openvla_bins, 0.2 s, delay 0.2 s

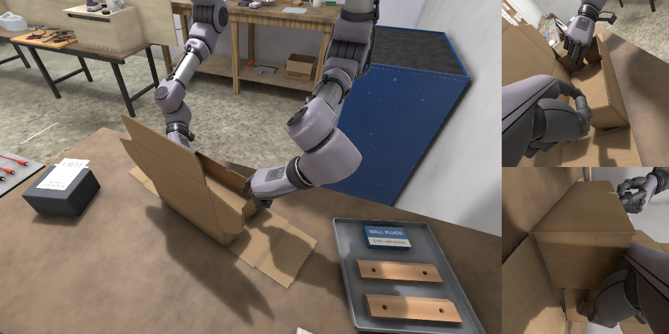R -220 43 718, -40 91 -8, 75 28 -59, 0, tips 12 42 123, 21 54 125, 5 55 125, -12 43 56, -28 40 51. L 40 85 602, -4 72 69, 94 26 -21, 0, tips 32 -78 95, 26 -110 121, 5 -40 64, -11 -38 59, -27 -36 54. Base. Camera 561, 1 -73 -69

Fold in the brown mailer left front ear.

128 128 128 128 128 128 0 128 128 128 128 128 128 128 128 128 128 128 128 128 128 128 135 133 127 128 128 128 0 128 128 128 128 128 128 128 128 128 128 128 128 128 128 128 128 128 128
